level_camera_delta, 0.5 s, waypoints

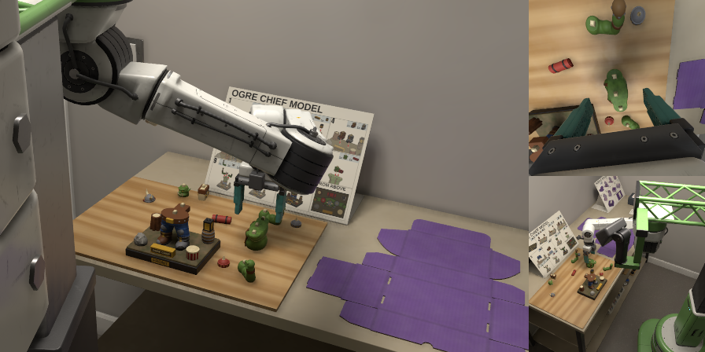R 34 710 1288, 0 100 -1, 96 0 -29, 89. Base. Camera 1651, 3 43 90, 100 -7 0

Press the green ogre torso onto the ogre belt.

R501511501500500500475 B500500500
